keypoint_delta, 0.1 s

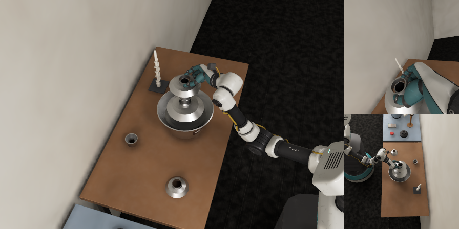R 15 1074 1006, -85 53 6, 7 0 100, 31, tips 14 14 124, 15 76 125, 6 45 62, -10 43 56, -22 42 51. Base. Camera 1397, -3 79 61, 100 4 0

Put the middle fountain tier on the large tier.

R500505500501500514499500484t501519497i502481496m500499501r500500500l501499500 B500500500
